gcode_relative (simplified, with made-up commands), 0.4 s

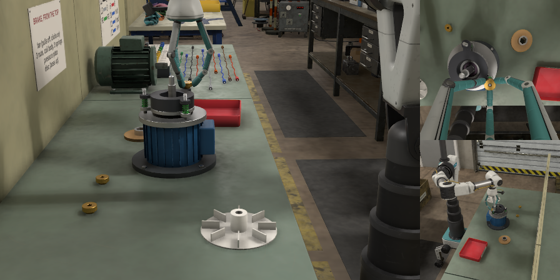R 469 -224 182, 0 0 -100, -50 -87 0, 22, tips 0 -18 199, 15 8 199, -15 8 199. Base. Camera 429 1027 466, -1 -95 -32, -100 1 -1

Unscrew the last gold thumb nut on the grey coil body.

G91 G1 X0.5 Y0.3 Z0.2 A0.1 B0.0 C51.1 S7.3
